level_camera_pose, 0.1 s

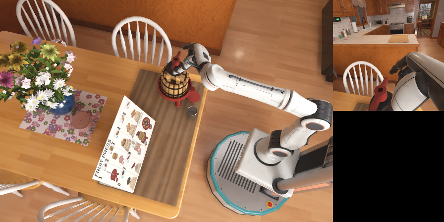R 68 954 693, -57 76 31, 35 -11 93, 86, tips 22 -7 177, 22 139 178, 9 62 105, -14 58 93, -31 57 83. Base. Camera 2086, 0 92 40, 100 0 0
R517738423443576531535489593086t500500500i500500500m500500500r500500500l500500500 B500500500

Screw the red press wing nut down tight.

R521736425453581535531478592086r500499501l501499501
